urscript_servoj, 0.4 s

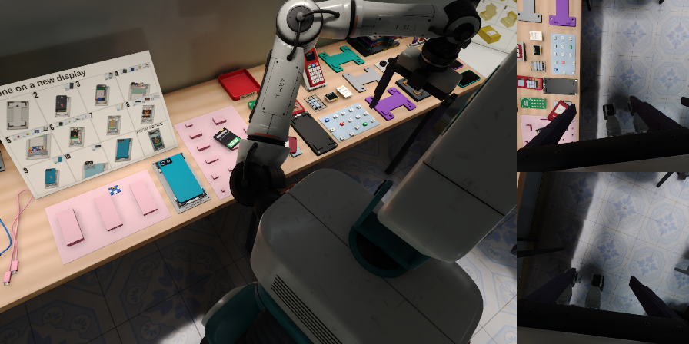R joints 121 37 -95 101 -63 98 -115, 414 -150 1038, 0 0 -100, 0 -100 0, 128. L joints 136 28 -114 82 -51 97 -132, 461 162 1101, 0 0 -100, 0 -100 0, 128. Torso joints 288. Base. Camera -254 19 1665, 47 35 -81, 72 -69 12
servoj([2.1131, 0.6421, -1.6656, 1.7665, -1.0998, 1.7129, -2.0038]) # right
rq_move(0) # right
servoj([2.3790, 0.4925, -1.9838, 1.4365, -0.8883, 1.6910, -2.3060]) # left
rq_move(0) # left
set_torso([0.288])
set_base([0.000, 0.000, 0.0000])

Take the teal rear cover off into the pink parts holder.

servoj([2.1126, 0.6396, -1.6652, 1.7645, -1.0997, 1.7129, -2.0031]) # right
servoj([2.3798, 0.4966, -1.9838, 1.4399, -0.8888, 1.6916, -2.3061]) # left
set_base([0.015, 0.002, 0.1410])
